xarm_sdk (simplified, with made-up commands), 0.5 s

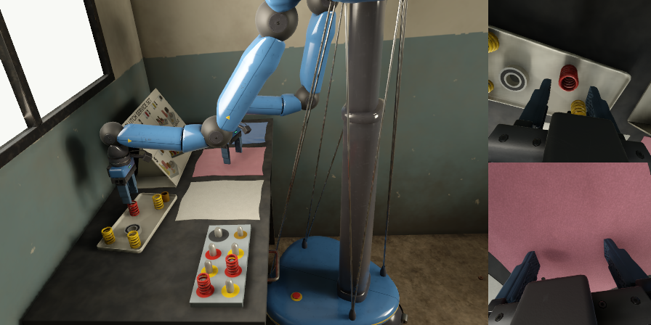R 390 10 830, 0 0 -100, 0 -100 0, 94. L 542 450 881, 0 0 -100, 37 -93 0, 52. Base. Camera -333 1206 1545, 43 -77 -48, -89 -44 -9
right.set_servo_cartesian([389.7, 9.9, 830.4, 180.0, 0.0, 0.0])
right.set_gripper_position(850)
left.set_servo_cartesian([542.5, 449.8, 881.4, -179.9, -0.1, 21.7])
left.set_gripper_position(471)
base.move(0.0, 0.0, 0.0)

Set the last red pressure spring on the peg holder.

right.set_servo_cartesian([389.8, 9.9, 830.4, 180.0, 0.0, 0.0])
left.set_servo_cartesian([541.9, 450.4, 871.5, -179.9, -0.2, 21.7])
base.move(0.2, 0.0, 0.0)
